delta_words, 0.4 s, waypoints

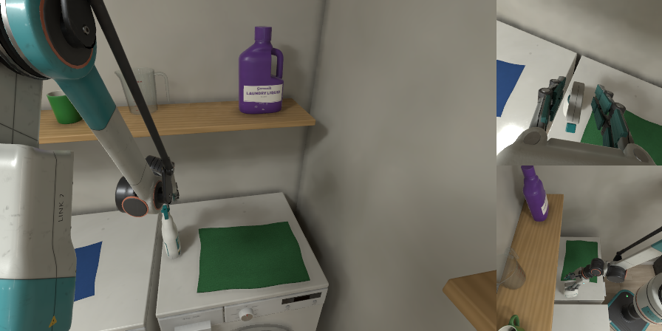R -290 580 732, -22 79 58, 93 0 36, 60. Camera 851, 1 52 85, 100 -1 0

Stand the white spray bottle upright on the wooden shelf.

R right 3 down 10 near 1 tipaway 0
